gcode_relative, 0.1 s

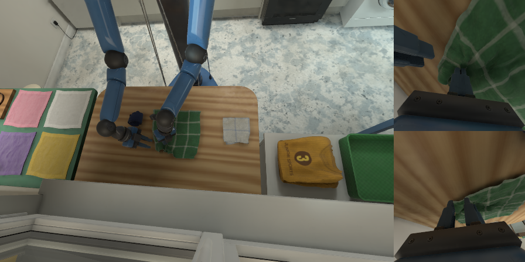R 612 -95 181, 5 49 -87, -99 11 0, 24. L 591 -17 155, 21 -27 -94, -58 74 -34, 2. Base. Camera 812 276 1028, -31 -14 -94, -8 99 -12

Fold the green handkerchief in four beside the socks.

T1 G91 G1 X-9.2 Y-7.1 Z2.7 A-0.2 B0.0 C0.7 S30.5
T2 G91 G1 X0.2 Y-0.6 Z-0.3 A2.1 B1.3 C0.0 S1.9
